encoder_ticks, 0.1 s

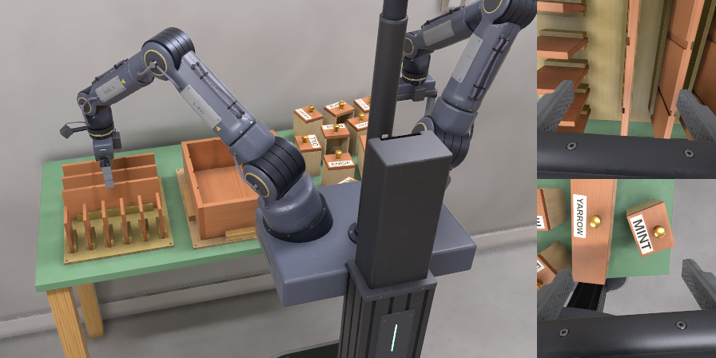R joints 6 3 5 126 -26 54 14, 321 -255 245, 0 0 -100, 1 -100 0, 110. L joints 31 36 -19 77 -3 54 44, 414 570 150, 0 0 -100, 100 -3 0, 104. Torso joints 575. Base. Camera -1039 509 1147, 78 -21 -59, -26 -97 0
2118,2079,2106,3483,1757,2658,2209,110,2405,2462,1829,2919,2013,2664,2547,104,575,0,0,2048

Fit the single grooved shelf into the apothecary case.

2118,2079,2106,3483,1757,2659,2209,110,2409,2475,1827,2912,2018,2659,2555,71,575,0,0,2048
